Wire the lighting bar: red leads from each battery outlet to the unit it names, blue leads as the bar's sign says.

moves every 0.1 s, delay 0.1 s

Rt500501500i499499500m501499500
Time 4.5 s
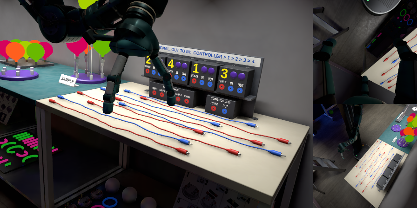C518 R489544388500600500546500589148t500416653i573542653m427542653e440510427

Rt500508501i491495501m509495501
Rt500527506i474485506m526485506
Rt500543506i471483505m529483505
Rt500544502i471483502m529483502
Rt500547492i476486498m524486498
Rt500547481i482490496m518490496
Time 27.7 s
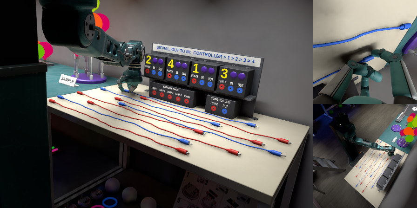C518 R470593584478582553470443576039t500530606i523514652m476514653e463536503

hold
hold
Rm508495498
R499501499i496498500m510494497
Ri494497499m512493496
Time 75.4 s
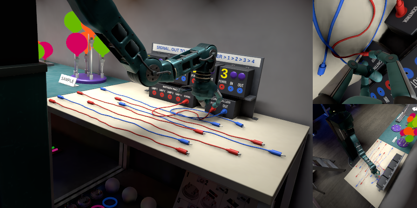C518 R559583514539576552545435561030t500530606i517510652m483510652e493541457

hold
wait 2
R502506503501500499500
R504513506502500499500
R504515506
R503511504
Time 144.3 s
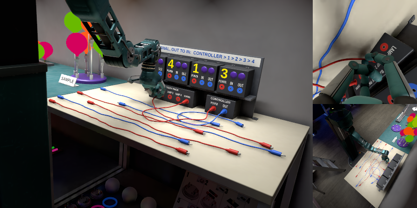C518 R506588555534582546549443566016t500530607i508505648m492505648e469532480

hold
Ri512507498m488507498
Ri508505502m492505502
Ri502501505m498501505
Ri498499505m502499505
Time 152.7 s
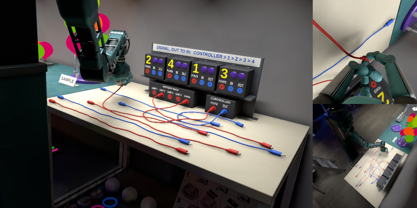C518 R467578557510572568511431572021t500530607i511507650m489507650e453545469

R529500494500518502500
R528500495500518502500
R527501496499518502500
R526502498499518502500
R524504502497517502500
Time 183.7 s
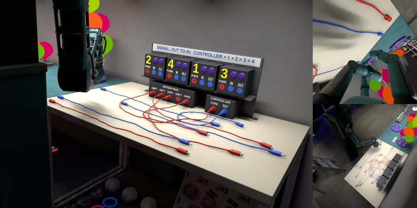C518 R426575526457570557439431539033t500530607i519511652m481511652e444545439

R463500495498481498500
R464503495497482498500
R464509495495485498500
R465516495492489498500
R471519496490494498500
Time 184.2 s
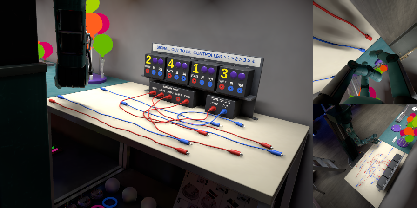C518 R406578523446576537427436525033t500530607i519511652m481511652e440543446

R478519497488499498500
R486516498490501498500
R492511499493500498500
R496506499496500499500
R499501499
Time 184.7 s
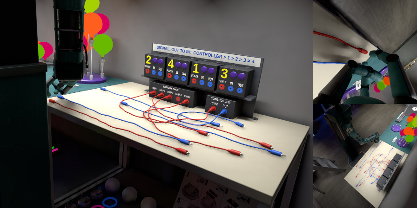C518 R398586522448582524425443534033t500530607i519511652m481511652e436541453

hold
hold
hold
R500508500
R500516500
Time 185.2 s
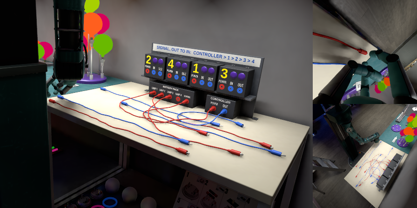C518 R398587522448582524425443534033t500530607i519511652m481511652e436541452

R501518500
R501514500500501500500
hold
R500502500
hold
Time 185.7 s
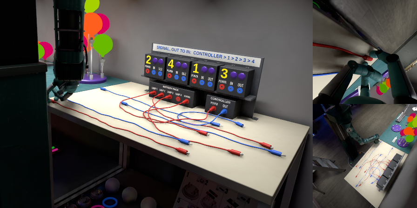C518 R399593522448582524426443534033t500530607i519511652m481511652e436541452

hold
Ri491495500m508495500
Ri477487487m523487487
Ri477487486m523486486
Ri477487483m523487483
Ri477487483m523487483
hold
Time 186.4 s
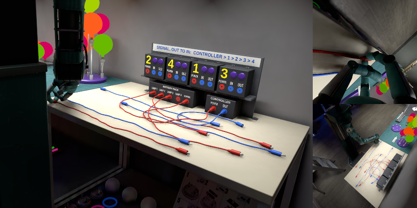C518 R399593522448582524426443535021t500530607i511506650m488507651e436541452

hold
hold
hold
R502484501502500501500
R506470502504501501500
R517470507505505501500
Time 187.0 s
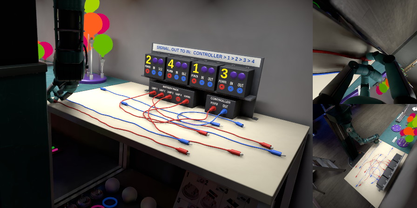C518 R399588522447581526426441534021t500530607i511506650m488507651e437541451

R529479512505511502500
R538488517504515502500
R541495520502517501500
R542498521501519500500
R541498520500519500500
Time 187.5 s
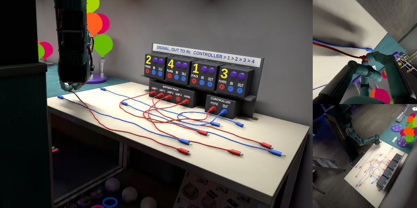C518 R417580530454578543437437546021t500530607i511506650m488507651e442542451

R541497520500519501500
R541497519500519501500
R541498519499519500500
R540497519499519500500
R540498516499518501500
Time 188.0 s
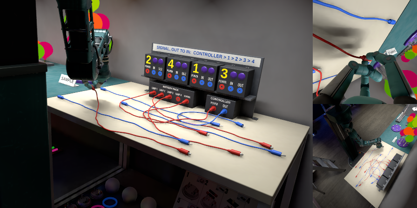C518 R440579540471578556457437565021t500530607i511506650m488507651e447539457

R539498513499518501500
R540498510499519500500
R540497507499519500500
R541498504499519501500
R541498502500519501500
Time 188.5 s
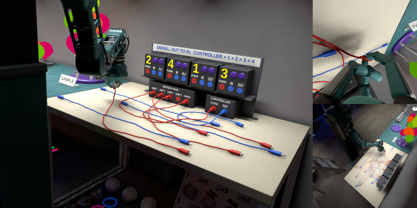C518 R462578546490579561483438577021t500530607i511506650m488507651e454537461

R542499498500519500500
R543499495500518500500
R543499492500518500500
R543499490500519500500
R544500487500519500500
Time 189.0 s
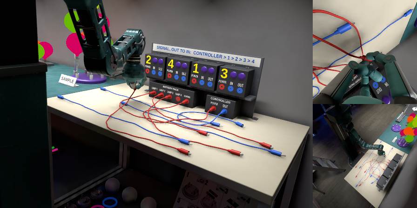C518 R485578543510579561511438578021t500530607i511506650m488507651e460536461

R544500486500519500500
R544500486500519501500
R543500488499518501500
R540504493497518501500
R536508499496517502500
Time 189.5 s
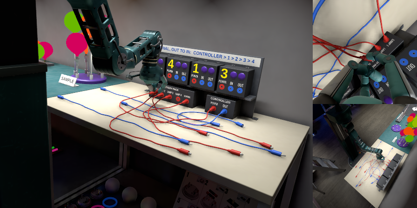C518 R509578535529579554537439570021t500530607i511506650m488507651e468534462

R531515507497510502500
R526520513498503502500
R518519514498500501500
R510514511499500500500
R504508506
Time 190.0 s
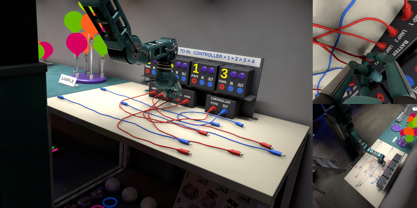C518 R523586540532583546548444568021t500530607i511506650m488507651e477525471

hold
hold
hold
hold
hold
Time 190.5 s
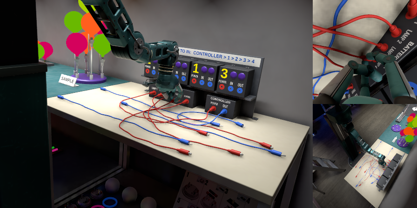C518 R524588541533583546548444567021t500530607i511506650m488507651e477524471

hold
R502500504497500502500
R504500506494500504500
R505499507
R504500504498500501500
R503499503
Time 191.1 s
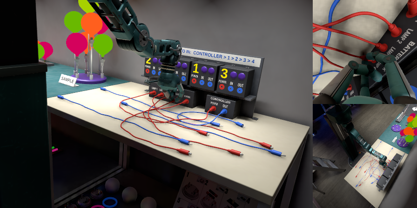C518 R525588543530586541550449570021t500530607i511506650m488507651e481516477

R502499503
R502499503
R502500503
R502500503
hold
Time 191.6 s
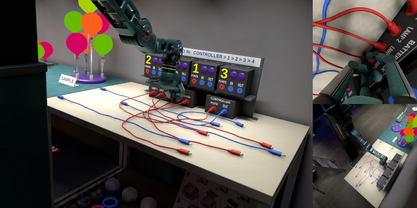C518 R526588544529587541550450571021t500530607i511506650m488507650e483513479

hold
R502500504
R504500506
R505499507
R506499508
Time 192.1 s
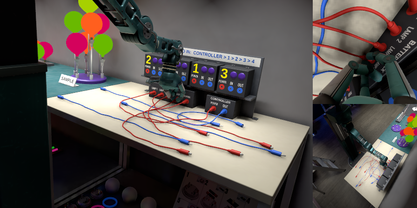C518 R526588544529587540550450571021t500530607i511506650m488507650e484510481

R506498508
R505498508
R503498505
hold
hold
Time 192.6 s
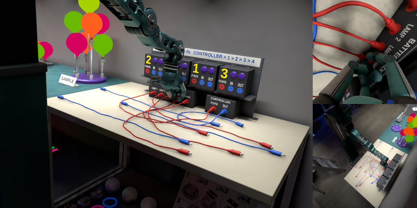C518 R528588546529587540550450571020t500530607i511506650m489507650e486506484

hold
R500499501
R499499499
hold
R499499499
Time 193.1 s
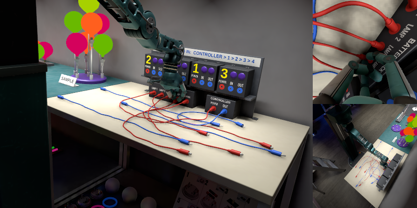C518 R528588546529586541550450571021t500530607i511506650m489507650e485509482

hold
hold
Ri494497495m505497495
Ri513507499m487507499
Ri512507498m488507498
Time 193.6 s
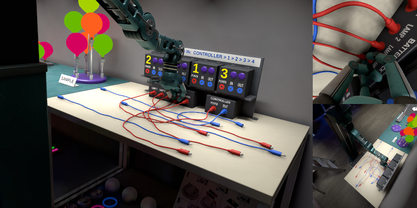C518 R527588546529586541550450571022t500530607i512507648m487507649e484509482

Ri512507498m487507498
Ri503502502m498501502
Ri497498504m503498504
Ri495497504m509495503
Rm507496503
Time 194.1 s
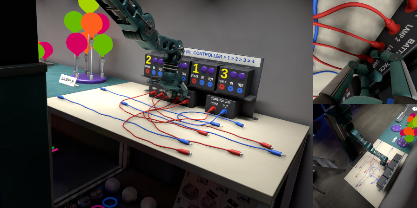C518 R527588546529586541550450571034t500530607i520511651m480511651e484509482

Rm503498501
Ri499499501
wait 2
R495503494502500499500
R490505487504501498500
R489506485504501497500
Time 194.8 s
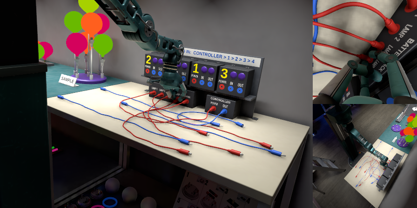C518 R526589544530585542549448570029t500530607i517510653m483510653e481518476

R493503490504501497500
R497502495503501498500
hold
hold
R500501500
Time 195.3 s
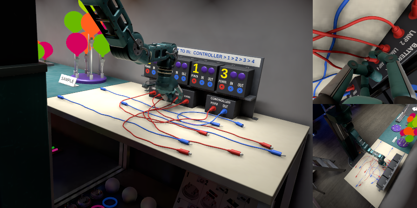C518 R524590541534582546548443566029t500530607i517510653m483510653e477525471

Ri492495500m509495500
Ri477486485m523486485
Ri477487485
Ri480489485m520488484
Ri478487482m522487482
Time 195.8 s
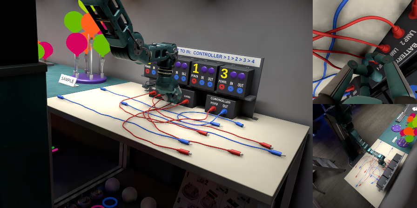C518 R524590541534582546548443566016t500530607i508505649m492505649e477524471

Ri478487482m522487482
hold
hold
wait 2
R501499501
R502497503
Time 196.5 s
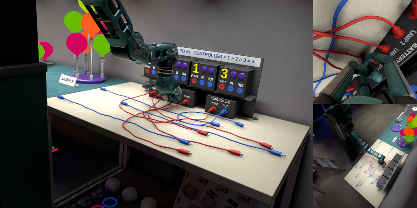C518 R524590541534582546549443566015t500530607i508505649m492504649e477524471

R504495505
R505495507
R506495508
R507495510
R509495512
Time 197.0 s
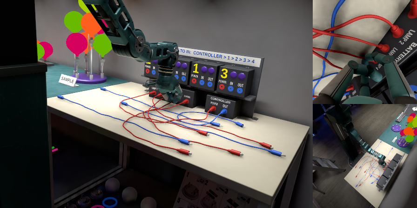C518 R524589541533583545549444567015t500530607i508505648m492504649e478522473

R509494513
hold
hold
hold
R507497510
R504498505
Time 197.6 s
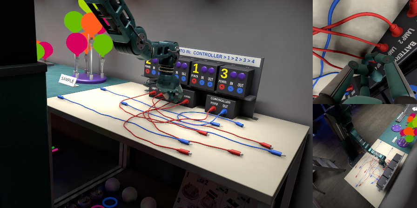C518 R525589542533583544549445567015t500530607i508505648m492504648e479521474

R501500500
R500501500
R500500500
hold
hold
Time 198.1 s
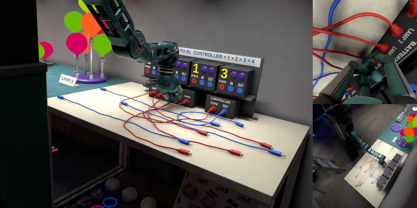C518 R524589542534582546549443566015t500530607i508505648m492504649e478523472

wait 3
R501499501
hold
hold
Ri509505498m490506499
Ri512507498m488507498
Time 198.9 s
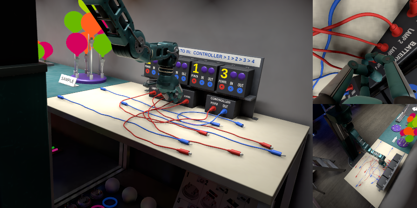C518 R525589542534582546549443566017t500530607i509505648m492505648e478523472

Ri512507498m488507498
Ri514508500m485509501
Ri505503504m494503504
Ri499500505m500500505
Ri495497504m505497504
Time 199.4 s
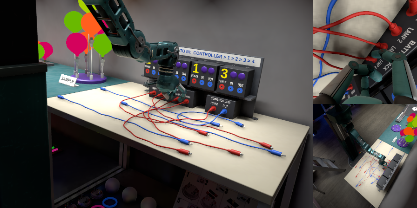C518 R525588542534582546548443566039t500530607i523513649m476514650e478523472

Ri496498503
Rm503498501
hold
hold
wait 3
R499501500
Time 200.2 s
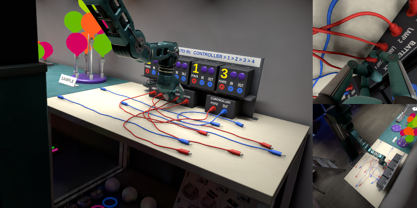C518 R525588542534582546548443566033t500530607i519511652m481511652e478523472

hold
hold
hold
hold
R496485493
R492470486501500499500
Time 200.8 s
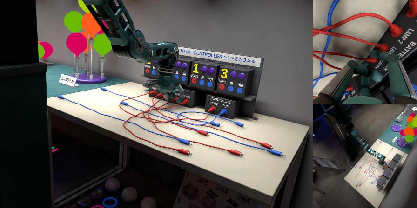C518 R524588542534582546548443566033t500530607i519511652m481511652e477524471

R491467478504502498500
R492473473507506496500
R495483472506512497500
R499492475504517499500
R502498480503519500500
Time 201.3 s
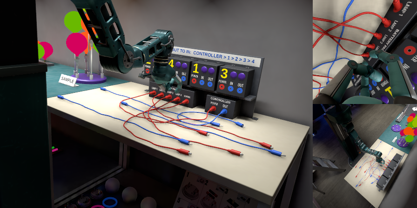C518 R521574530543577548553436555033t500530607i519511652m481511652e469535458

R503501484502519501500
R504501485501519501500
R506501484501519502500
R509501484501519502500
R511500484501519502500
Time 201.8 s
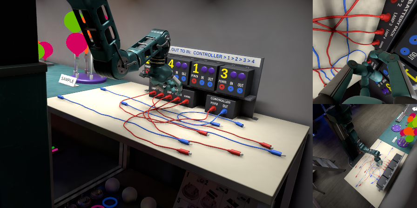C518 R523575520556576532570436531033t500530607i519511652m481511652e468537454

R514500485500519501500
R516500485500519502500
R520499485499519502500
R522499485498519502500
R524499486498519503500
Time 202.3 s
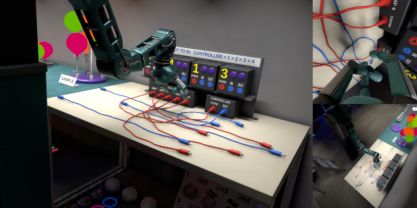C518 R532575511561578511578438505033t500530607i519511652m481511652e472535456

R525499486498519503500
R525499487497518503500
R524499488497518503500
R523500489498519502500
R523502489499519501500
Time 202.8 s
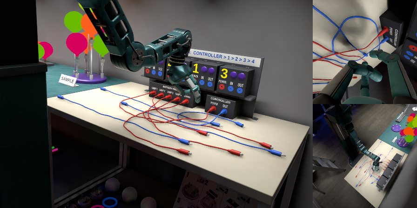C518 R544574503556582487579442480033t500530607i519511652m481511652e482529460

R521505489499518500500
R520508488500517500500
R521516485500511500500
R522522482
R517522485
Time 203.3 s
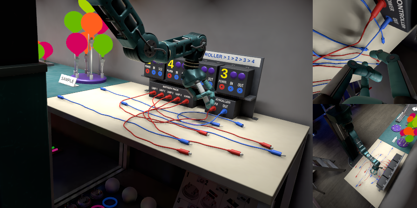C518 R556580495549582471571443459033t500530607i519511652m481511652e491523461

R510517490
R504510495
hold
hold
hold
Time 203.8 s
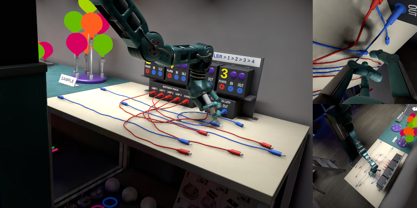C518 R559586491550582471571442460033t500530607i519511652m481511652e492523460

hold
R501508499
R501515499
R501516499
R501513499
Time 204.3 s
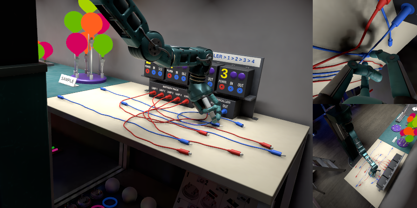C518 R560591491550582471571442460033t500530607i519511652m481511652e493522460

R501507499
hold
R500500500
hold
hold
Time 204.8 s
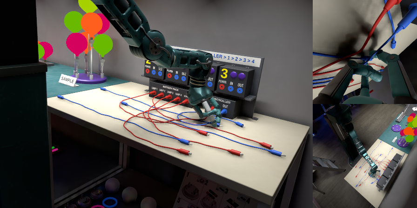C518 R560593491550582471571442460033t500530607i519511652m481511652e493522460

hold
hold
R500500500500501500500
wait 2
Ri491495500m509495500
Ri477487487m523487487
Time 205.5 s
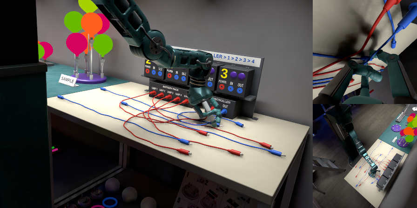C518 R560593491550582471571442459032t500530607i519511652m482511652e493521460

Ri477486486m523487486
R500501500i477487483m523487483
Ri477487483m523487483
hold
hold
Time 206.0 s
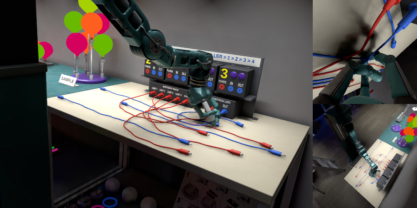C518 R560593491550582471571442459021t500530607i512507650m489506650e493521460

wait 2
R507498495
R514495489
R521494484500499499500
R523494482500497499500
R524495481499497498500
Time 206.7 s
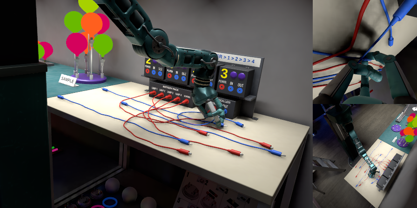C518 R566591486551581471571442460021t500530607i512507650m489506650e497520458

R524496481499497497500
R520497484499497497500
R516497487499497498500
R510498493499498499500
hold
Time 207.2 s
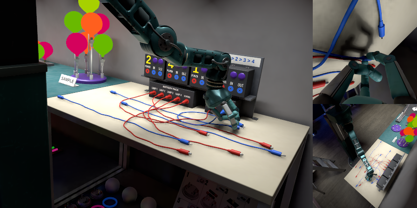C518 R577589477555579473571439465021t500530607i512507650m489506650e502517455

hold
R499500500
hold
hold
R500484501
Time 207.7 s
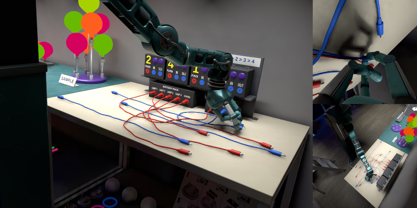C518 R577589477555579473571438465021t500530607i512507650m489506650e502517455

R499468502500499500500
R496464505500496500500
R494469507500492500500
R493478507500487500500
R494485506500484499500
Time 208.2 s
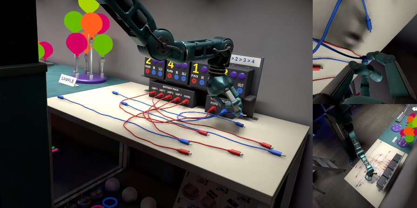C518 R576575479558579478573438471021t500530607i512507650m489506650e498521453

R494490506500482499500
R495490507501481498500
R494490507501482497500
R494490507501482496500
R494491507501482495500
